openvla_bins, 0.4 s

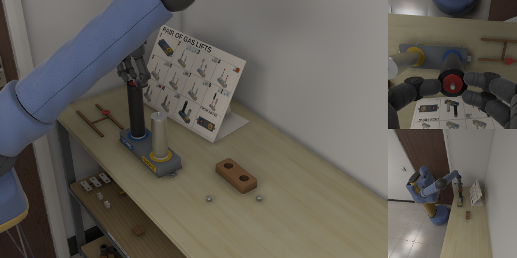R -190 -149 1740, 0 82 57, -59 -46 66, 31, tips 0 -28 159, 15 25 160, -15 26 160. Base. Camera 1114, 0 -82 -57

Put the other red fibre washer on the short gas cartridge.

122 103 121 128 128 128 52 128 128 128 128 128 128 128 128 128 128 128 128
